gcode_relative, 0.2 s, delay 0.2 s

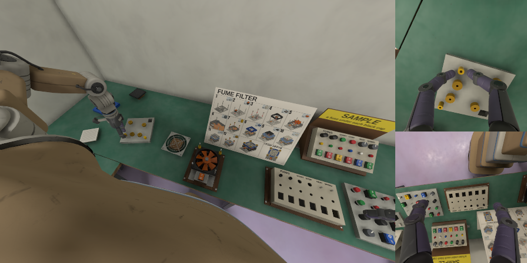R 271 -363 313, 0 0 -100, 0 100 0, 126, tips 0 -74 146, 0 74 147. L 249 586 46, -5 5 -100, 65 76 0, 22, tips 0 19 146, 0 -19 146. Base. Head 28 55. Camera 79 35 646, 50 27 -82, 47 -88 0

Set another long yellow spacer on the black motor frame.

T2 G91 G1 X0.1 Y0.0 Z-1.1 A0.0 B0.0 C0.0 S6.4
T2 M100 (thumb) 0.0 -4.3 0.0
T2 M100 (index) 0.0 3.0 0.0
